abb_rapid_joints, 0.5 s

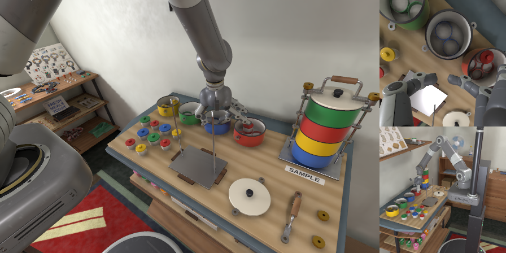R joints 27 44 16 105 -18 30 41, 621 -104 131, 14 8 -99, 58 -82 2, 21, tips 0 -24 158, 30 122 159, 0 21 160, -30 122 159. Torso joints 865. Base. Camera 115 -411 582, 58 52 -62, 60 -79 -11
MoveAbsJ [26.7,43.9,16.4,104.8,-18.0,30.1,40.5], vmax, fine, tool0;
g_MoveTo 21.1;
Set_thumb [0.0,-23.7,157.9];
Set_index [30.3,122.3,158.9];
Set_middle [0.0,20.7,159.9];
Set_ring [-30.3,122.4,159.1];
Set_torso [865.1];
Set_base [0.0,0.0,0.0];

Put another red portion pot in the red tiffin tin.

MoveAbsJ [10.6,38.1,10.6,119.5,-19.8,23.8,53.6], vmax, fine, tool0;
g_MoveTo 21.5;
Set_thumb [0.0,-23.8,157.4];
Set_index [30.3,124.2,157.0];
Set_middle [0.0,20.6,160.0];
Set_ring [-30.3,124.9,156.6];
Set_torso [866.1];
Set_base [-0.2,0.0,0.0];
